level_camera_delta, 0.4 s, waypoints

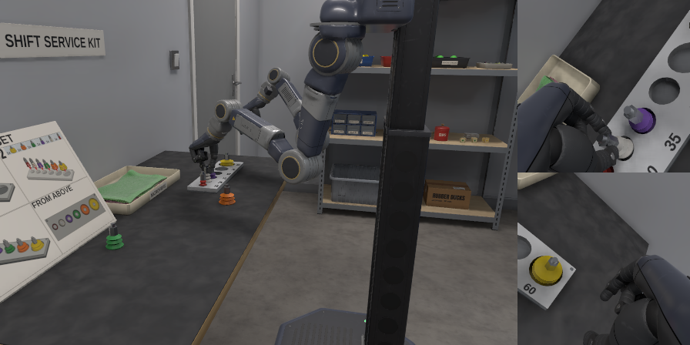R -37 314 1630, 0 100 0, -99 0 14, 24, tips 15 19 125, 15 74 125, 7 43 74, -10 40 66, -21 39 60. L -170 387 1343, 0 100 0, 80 0 -60, 3, tips 15 -34 124, 16 -59 125, 7 -45 63, -10 -43 56, -22 -42 51. Base. Camera 448, 0 28 96, 100 -1 0

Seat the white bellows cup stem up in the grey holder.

R500501501500499500499t500500500i500499500m500500500r500500500l500500500 L500509500500500500497t501488496i502512496m500500501r500501500l500500500 B500500500
